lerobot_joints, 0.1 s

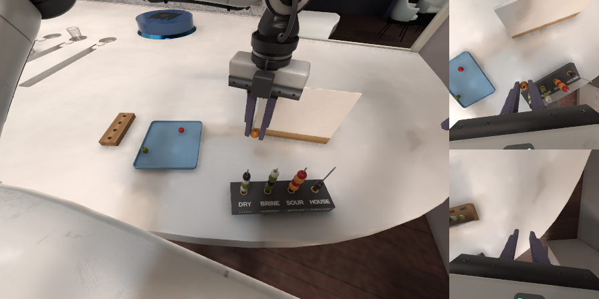R joints -66 147 60 42 115 -94 -162, 599 -395 177, 0 0 -100, -24 -97 0, 30. L joints 118 20 -104 94 -64 85 68, 439 54 159, 0 1 -100, -3 -100 -1, 23. Torso joints 399. Base. Head 20 51. Camera 142 26 443, 60 22 -77, 34 -94 0
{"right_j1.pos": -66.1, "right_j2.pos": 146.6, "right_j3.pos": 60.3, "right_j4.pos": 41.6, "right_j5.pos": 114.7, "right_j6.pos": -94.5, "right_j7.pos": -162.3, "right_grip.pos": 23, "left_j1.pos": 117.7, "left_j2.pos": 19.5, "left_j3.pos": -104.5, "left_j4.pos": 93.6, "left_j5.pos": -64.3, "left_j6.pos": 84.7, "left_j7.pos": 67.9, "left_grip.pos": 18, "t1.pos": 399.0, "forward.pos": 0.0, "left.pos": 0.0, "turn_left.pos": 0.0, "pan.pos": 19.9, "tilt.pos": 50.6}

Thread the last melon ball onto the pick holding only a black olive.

{"right_j1.pos": -66.1, "right_j2.pos": 146.5, "right_j3.pos": 60.3, "right_j4.pos": 41.7, "right_j5.pos": 114.7, "right_j6.pos": -94.5, "right_j7.pos": -162.2, "right_grip.pos": 23, "left_j1.pos": 117.6, "left_j2.pos": 11.7, "left_j3.pos": -101.8, "left_j4.pos": 88.4, "left_j5.pos": -62.9, "left_j6.pos": 85.4, "left_j7.pos": 68.3, "left_grip.pos": 13, "t1.pos": 399.0, "forward.pos": 0.0, "left.pos": 0.1, "turn_left.pos": 0.0, "pan.pos": 19.8, "tilt.pos": 50.6}
